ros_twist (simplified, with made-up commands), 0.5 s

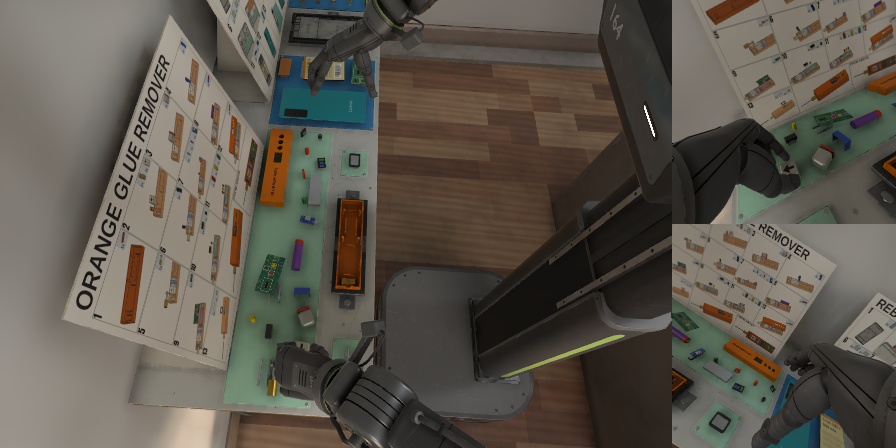R 376 -227 144, 0 21 -98, 100 0 0, 81, tips 13 -10 103, 18 89 104, 3 90 105, -11 90 102, -24 88 86. L 410 178 33, -1 -42 -91, -100 2 0, 10, tips 13 -23 105, 13 -56 105, 5 -36 63, -8 -34 55, -18 -33 50. Base. Camera 369 298 687, 1 -45 -89, -100 -6 2

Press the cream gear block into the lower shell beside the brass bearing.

right_twist: {linear: {x: 0.000, y: 0.000, z: 0.000}, angular: {x: 0.00, y: 0.00, z: 0.00}}
right_gripper: {position: 0.081}
right_thumb: {thumb_x: 0.000, thumb_y: 0.000, thumb_z: 0.000}
right_index: {index_x: 0.000, index_y: 0.000, index_z: 0.000}
right_middle: {middle_x: 0.000, middle_y: 0.000, middle_z: 0.000}
right_ring: {ring_x: 0.000, ring_y: 0.000, ring_z: 0.000}
right_little: {little_x: 0.000, little_y: 0.000, little_z: 0.000}
left_twist: {linear: {x: -0.001, y: 0.017, z: 0.031}, angular: {x: 0.00, y: 0.00, z: 0.00}}
left_gripper: {position: 0.009}
left_thumb: {thumb_x: 0.000, thumb_y: 0.004, thumb_z: -0.001}
left_index: {index_x: 0.000, index_y: 0.000, index_z: 0.000}
left_middle: {middle_x: 0.000, middle_y: -0.002, middle_z: -0.001}
left_ring: {ring_x: 0.000, ring_y: 0.000, ring_z: 0.001}
left_little: {little_x: 0.000, little_y: 0.000, little_z: 0.000}
cmd_vel: {linear: {x: 0.000, y: 0.000}, angular: {z: 0.000}}
